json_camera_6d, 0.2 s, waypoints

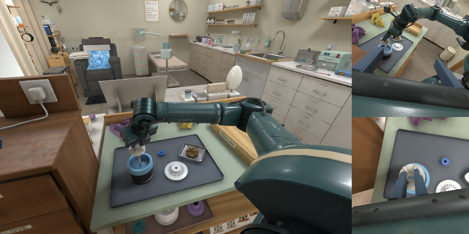R -149 98 580, -32 54 78, 77 -33 54, 16. L -300 68 241, 76 2 64, 61 32 -73, 110. Base. Camera 1355, 0 -86 -51
{"right": {"position": [-0.149, 0.098, 0.580], "rotation": [-0.551, -0.777, 0.305, 0.770, -0.333, 0.544], "gripper": 0.016}, "left": {"position": [-0.300, 0.068, 0.241], "rotation": [0.216, -0.948, -0.232, 0.607, 0.317, -0.728], "gripper": 0.110}, "base": [0.000, 0.000, 0.000]}

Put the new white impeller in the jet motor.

{"right": {"position": [-0.146, 0.109, 0.582], "rotation": [-0.546, -0.775, 0.318, 0.777, -0.327, 0.538], "gripper": 0.000}, "left": {"position": [-0.300, 0.069, 0.241], "rotation": [0.216, -0.949, -0.232, 0.608, 0.316, -0.729], "gripper": 0.110}, "base": [0.000, 0.000, 0.000]}
